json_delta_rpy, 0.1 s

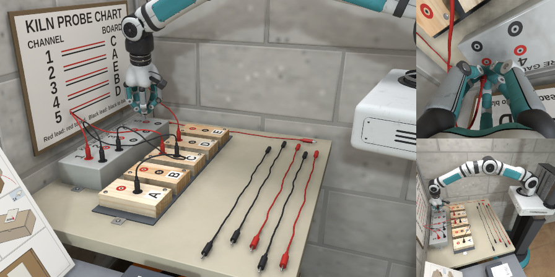R 807 3 102, 12 -15 -98, 93 35 6, 5, tips 0 -10 144, 11 -4 142, 6 6 144, -5 12 145, -12 -8 145. Base. Camera 34 858 468, 50 -78 -38, -84 -54 0

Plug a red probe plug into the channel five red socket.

{"arm": {"position": {"x": -0.3, "y": 0.7, "z": -2.0}, "rotation": {"roll": -0.4, "pitch": -0.4, "yaw": -0.1}, "grip": 0.00}}
